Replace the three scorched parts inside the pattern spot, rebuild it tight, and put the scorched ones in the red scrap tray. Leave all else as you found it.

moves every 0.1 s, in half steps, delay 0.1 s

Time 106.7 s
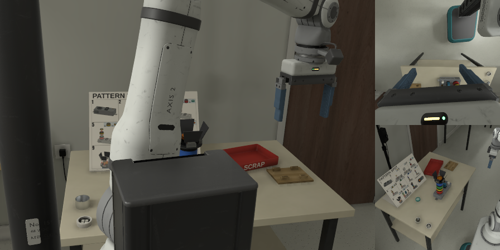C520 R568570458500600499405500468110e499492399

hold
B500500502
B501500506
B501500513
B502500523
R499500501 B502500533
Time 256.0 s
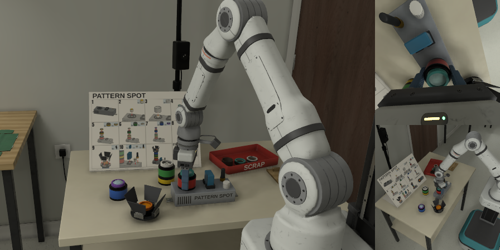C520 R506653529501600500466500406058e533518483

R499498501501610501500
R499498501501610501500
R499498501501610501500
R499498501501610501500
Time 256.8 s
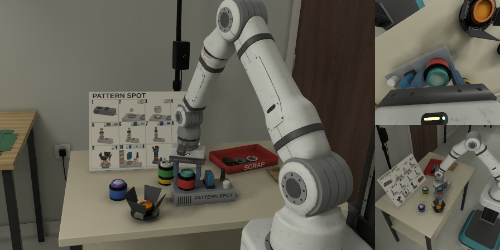C520 R507653529501600500406501534058e533518483

R500498500501610501500
R500498500501610501500
R500498500501610501500
R500498500501610501500
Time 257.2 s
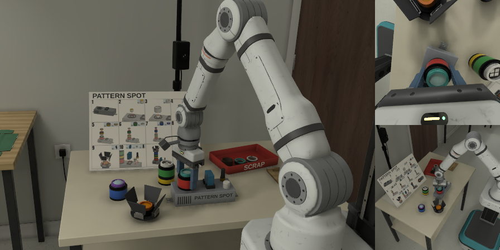C520 R507653529500600499456501590058e533518483

R500498500501612501500
R500498500501612501500
R500498500500610500500
R500498500500610500500
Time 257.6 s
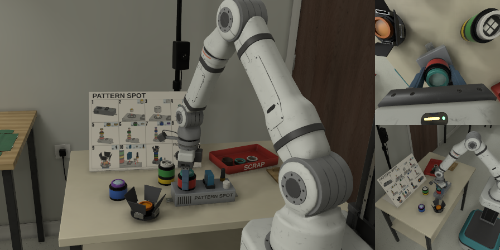C520 R507653529500600499533500594058e533518483

R500498500500604500500
R500498500500568500500
hold
hold
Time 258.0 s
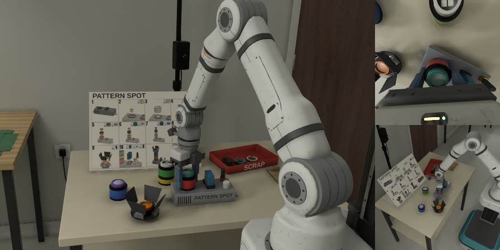C520 R506653529500600500574500567058e533518483

hold
R500500500500500500510
R500500500500500500508
hold
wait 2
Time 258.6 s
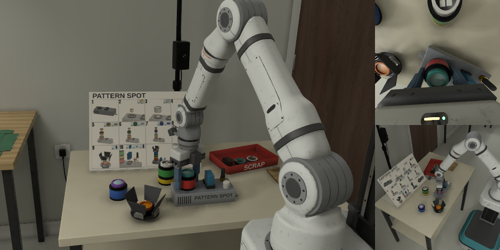C520 R506653529500600500574500567066e533518483

hold
R500500500500476500500
R500498500501430499500
R500498500501396499500
R500500500500384500500
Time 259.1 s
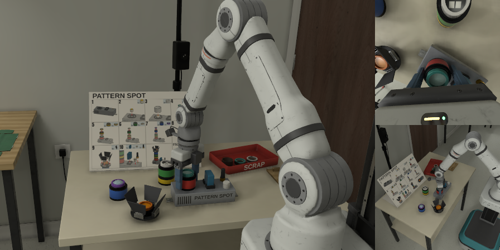C520 R506653529501600500550500587066e533518483

R500500500500382500500
R500500500500382500500
R500500500500382500500
R500500500500382500500
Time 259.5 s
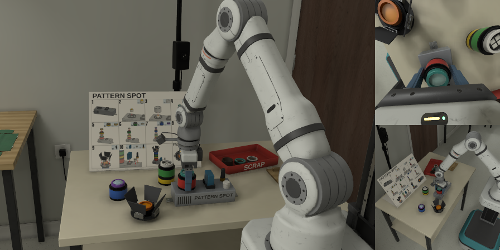C520 R506653529500600500469500595066e533518483

R500500500500382500500
R500498500500382500500
R500498500500380500500
R500500500500380500500
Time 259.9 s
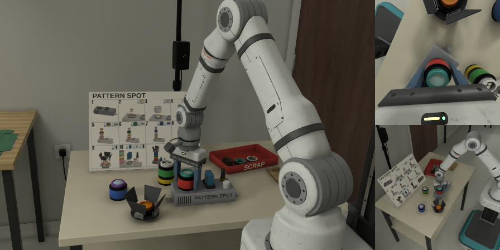C520 R506653529500600500409500541066e533518483

R500500500501382499500
R500500500501382499500
R500500500500382500500
R500500500499382499500
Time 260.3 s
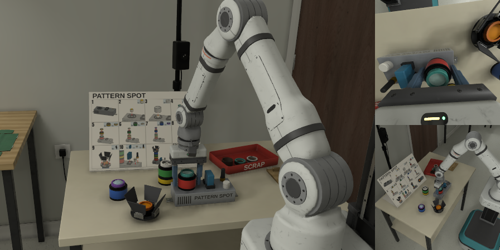C520 R506653529500600500409500459066e533518483

R500500500501382499500
R500500500501382499500
R500500500500382500500
R500498500500382500500
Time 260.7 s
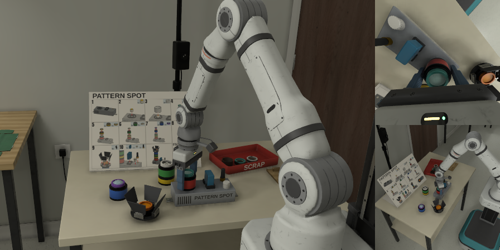C520 R506653529500600500469500405066e533518483

R500500500500382500500
R500500500501382499500
R500500500501382499500
R500500500500382500500
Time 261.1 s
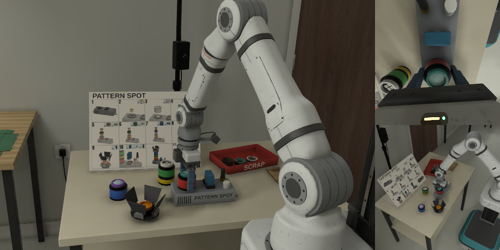C520 R506653529500600500559500419066e533518483

R500498500500380500500
R500500500500380500500
R500500500500382500500
R500500500500382500500
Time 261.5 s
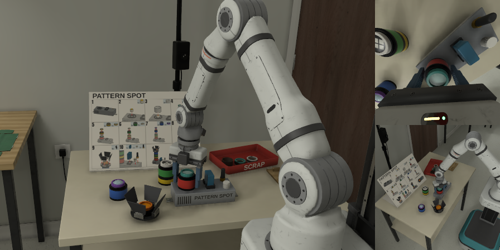C520 R506653529500600500598500480066e533518483

R500498500500408500500
R500500500500452500500
R500500500500486500500
hold
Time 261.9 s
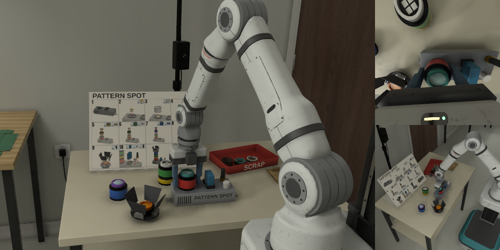C520 R506653529500600500595500532066e533518483

hold
R500500500500500500460
R500500500500500500460
R500500500500500500460
R500500500500500500460
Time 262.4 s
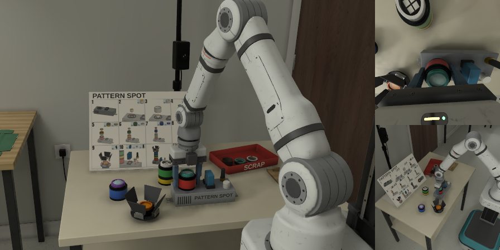C520 R506653529500600500595500532058e533518483

R500498500500500500490
R500498500500500500490
R500500500500526500490
R500500500500570500500
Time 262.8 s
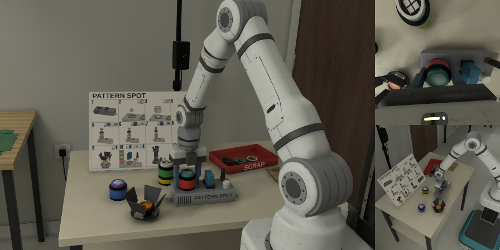C520 R506653529500600500597500526058e533518483

R500500500500604500500
R500500500500616500500
R500500500500618500500
R500500500500618500500
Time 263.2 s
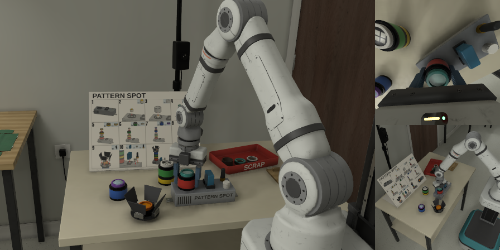C520 R507653529500600500587500451058e533518483

R499500499500618500500
R499500499500618500500
R499500499500618500500
R499500499500618500500
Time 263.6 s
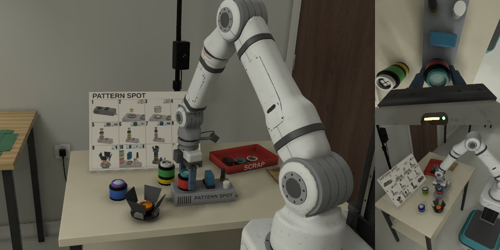C520 R507653529500600500522500403058e533518483

R497500500500620500500
R499500501500620500500
R499500501501618501500
R499500501501618501500
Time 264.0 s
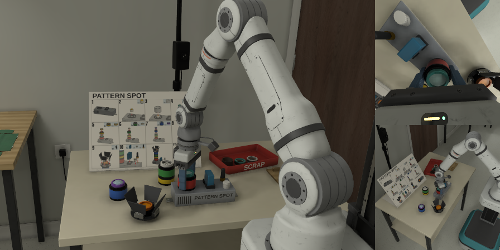C520 R507653529501600500442500418058e533518483

R499500501501618501500
R499500501501618501500
R499500501501618501500
R499500501501618501500
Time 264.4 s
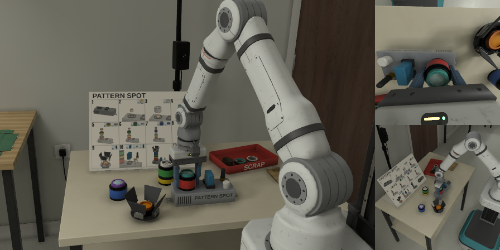C520 R507653528501600500401501488058e533518483

R499500501501618501500
R499500501501618501500
R499500501501620501500
R500500503501620501500
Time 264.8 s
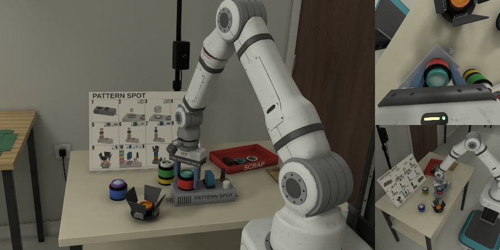C520 R506653529501600500425501566058e533518483

R501500501501618501500
R501500501501618501500
R501500501501618501500
R501500501501618501500
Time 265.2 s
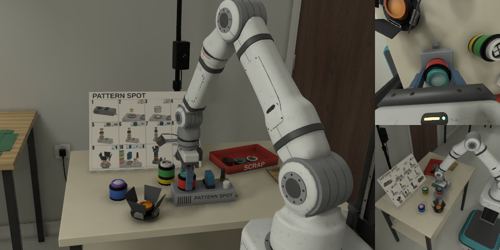C520 R506653529500600499498501600058e533518483

R500500500501618501500
R500500500501620501500
R500500500501594501500
R500500500503548500500
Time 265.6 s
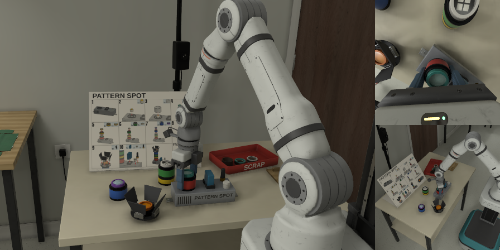C520 R506653529500600499570500572058e533518483

R500500500503514500500
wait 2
R500500500501500499510
R500500500501500499508
hold
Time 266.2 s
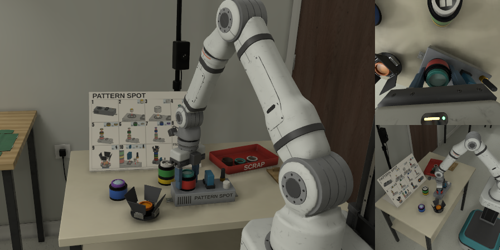C520 R506653529500600500574500567058e533518483

hold
hold
hold
R500498500500478500500
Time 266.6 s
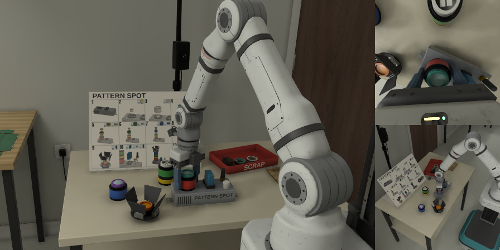C520 R506653529500600500574500567066e533518483

R500498500500442500500
R500500500500414500500
R500500500500404500500
R500500500500402500500
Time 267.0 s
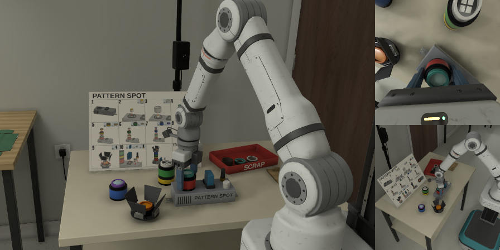C520 R506653529500600500539500592066e533518483

R500500500500402500500
R500500500500402500500
R500500500500402500500
R500500500500422500500
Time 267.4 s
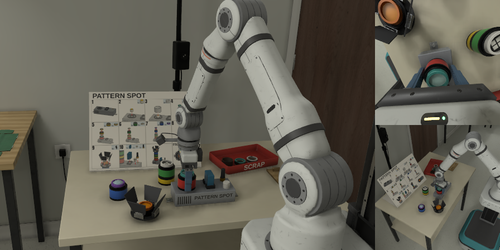C520 R506653529500600500471500596066e533518483

R501500499500458500500
hold
R500498500
hold
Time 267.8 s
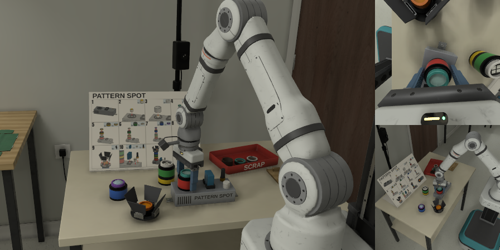C520 R506653529500600500446500584066e533518483

R500500500500502500460
R500500500500500500460
R500500500500500500460
R500500500500500500460
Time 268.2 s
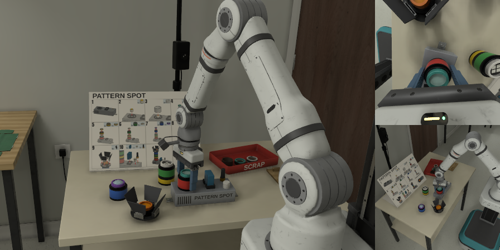C520 R506653529500600500446500584059e533518483

R500500500500500500490
R500500500500500500490
R500500500500518500490
R500500500500550500500
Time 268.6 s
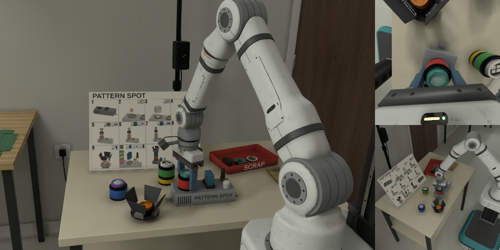C520 R506653529500600500450500587058e533518483

R500500500500574500500
R500500500500582500500
R500500500500582500500
R500500500500578500500
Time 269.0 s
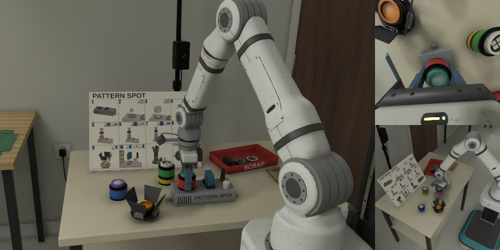C520 R506653529500600500509500600058e533518483

R500500500500570500500
R500500500500560500500
R500500500500550500500
R500500500500546500500
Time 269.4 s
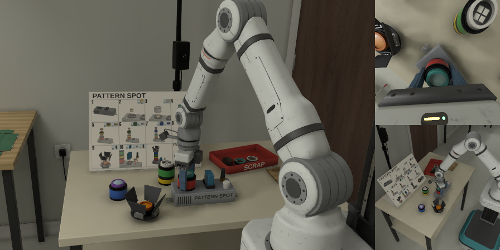C520 R507653529500600500541500591059e533518483

R499500501501536501500
hold
hold
hold
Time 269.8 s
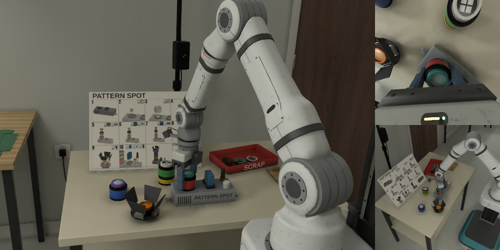C520 R506653529500600500554500584058e533518483

R501498499500514500500
R501498499500526500500
R500498500500534500500
R500500500500532500500
R500500500500528500500
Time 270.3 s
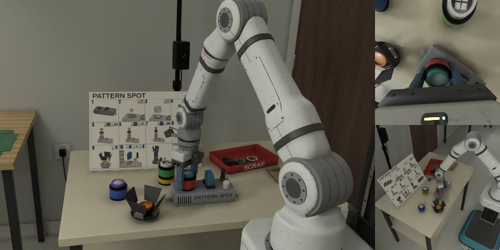C520 R506653529500600500563500577059e533518483

R500500500500524500500
hold
R500500500500510500500
hold
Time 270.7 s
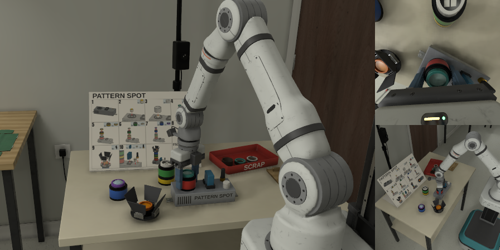C520 R506653529500600500570500571059e533518483

hold
R500500500500508500511
hold
hold
hold
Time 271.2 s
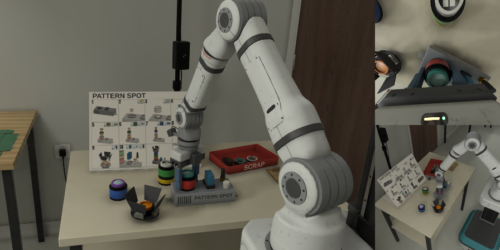C520 R506653529500600500572500569070e533518483

hold
hold
R500484500500500500500
R500458500
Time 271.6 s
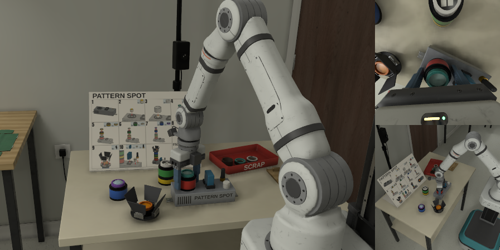C520 R506653529500600500573500568070e533518483

R500436500500492500500
R500428500500480500500
R496436507500454500500
R489452517500420500500
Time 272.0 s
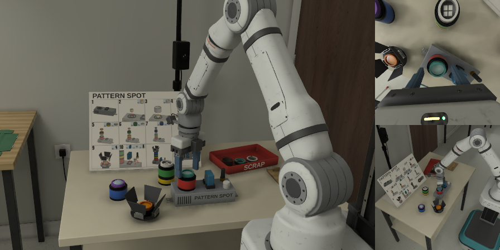C520 R506639529500600500561500579070e537511476

R484466526500394500500
R480476533500386500500
R478482537501384499500
R476486540501384499500
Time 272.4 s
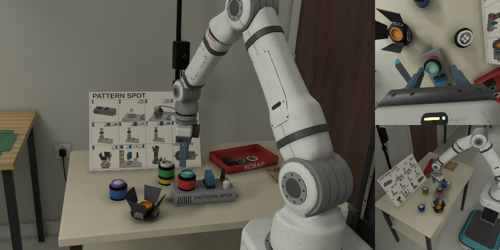C520 R502634536500600500489500599070e537512477

R474488542500384500500
R474492542500384500500
R474496545500384500500
R474500542501384499500
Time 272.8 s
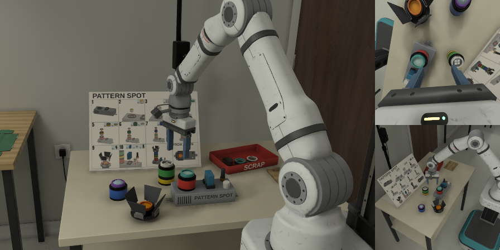C520 R497632544500600500419500559070e534516481

R474504542500384500500
R476506540500384500500
R477510539500384500500
R477516536500384500500
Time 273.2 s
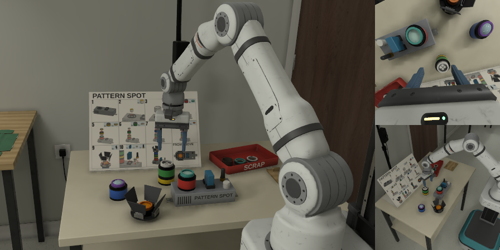C520 R492633553500600500402500481070e531522486

R481524529500390500500
R488536522501400501500
R495542511501426501500
R499542504503464500500
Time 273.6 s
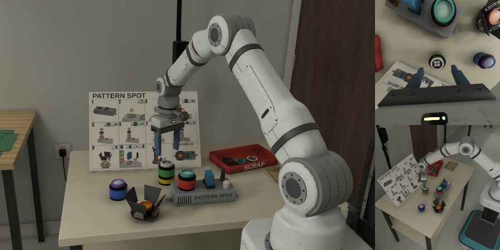C520 R489640557500600500436500423070e528529491

R500532500501490499500
hold
hold
R500500500
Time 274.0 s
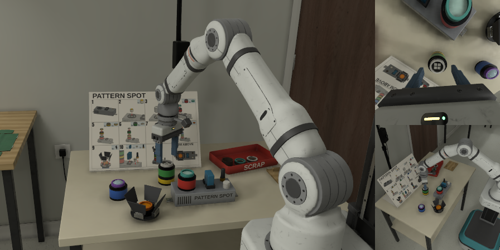C520 R489644557500600500440500420070e527531492

hold
R500510500
R500528500
R501548501
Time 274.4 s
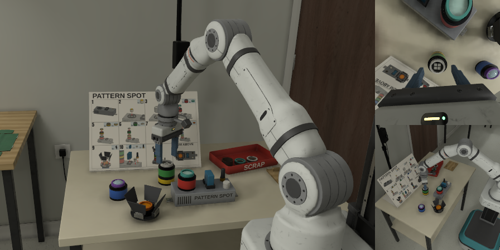C520 R489646557500600500439500420070e527532493

R501558501
R500560500
R500560500
R500554500
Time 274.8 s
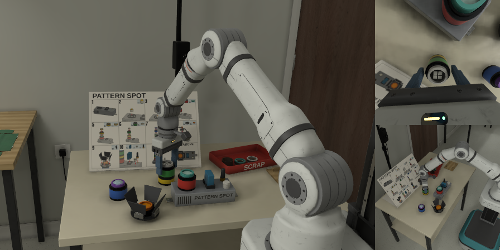C520 R489659557500600500439500421070e524539497

R500542500
R500526500
hold
hold
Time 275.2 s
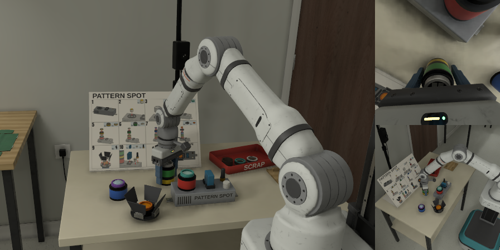C520 R489665557500600500439500420070e523543499

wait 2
R500500500500500500460
R500500500500500500460
R500500500500500500460
hold
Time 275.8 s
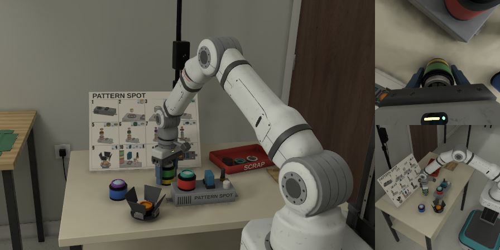C520 R489665557500600500439500420065e523542499

R500498500500500500460
R500498500500500500490
R500484500500494500490
R500460497500484500490
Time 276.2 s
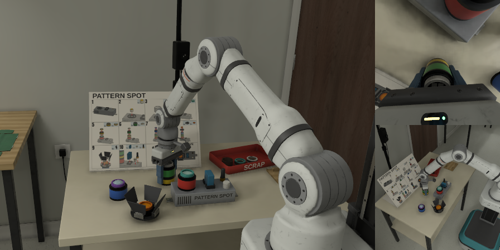C520 R489665557500600500440500420059e523542499

R505430489500458500500
R514408477500422500500
R522402465500396500500
R529410455500388500500
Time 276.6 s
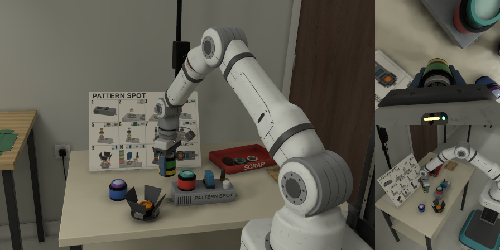C520 R491650554500600500475500403059e528529491

R531424447499384499500
R534436444499382499500
R534446444500382500500
R534456444500384500500
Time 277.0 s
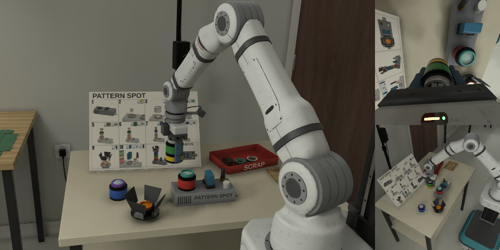C520 R497635544500600500554500416058e534516481

R533468445500384500500
R531482447501382499500
R529500455501386499500
R522522465499392499500
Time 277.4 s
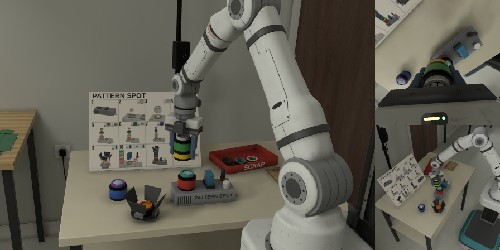C520 R504630533500600501598500483058e539508472

R512536478499416499500
R505540491500454500500
R501530496500484500500
hold
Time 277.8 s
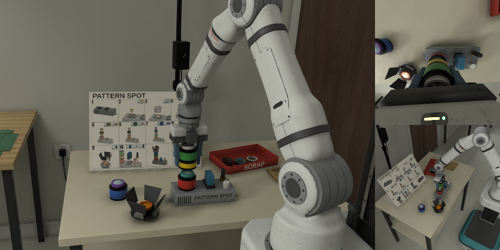C520 R506637529500600500595500531058e538510475

R500502500
hold
hold
R499512501
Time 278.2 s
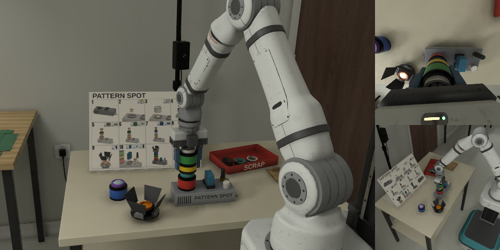C520 R506638529500600500595500531059e538510475

R499524501
R500526500
R500516500
R501508499
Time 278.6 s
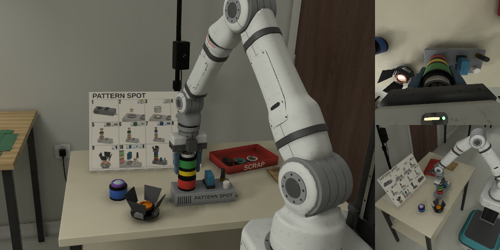C520 R506643529500600500595500531059e536512477

hold
hold
R500500500500546500500
R500498500500592500500
R500498500500616500500
